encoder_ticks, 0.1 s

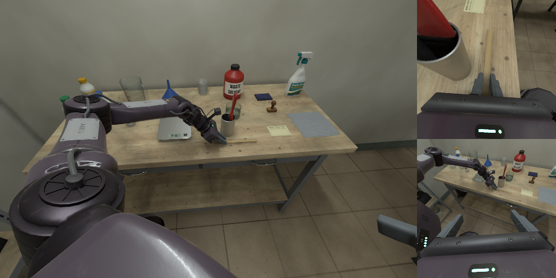R joints 81 72 -31 139 -66 34 -71, 347 -81 399, 25 76 -60, 95 -30 1, 110. L joints 66 70 -85 81 -35 19 -121, 593 356 22, 48 -48 -74, -71 -71 0, 15. Torso joints 782. Camera 117 53 595, 54 45 -71, 64 -77 0
2975,2864,1699,3627,1295,2430,1240,110,2797,2847,1076,2969,1649,2264,673,15,782

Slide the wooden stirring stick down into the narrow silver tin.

2974,2865,1700,3628,1296,2430,1240,110,2833,2870,1094,3001,1600,2260,685,0,782
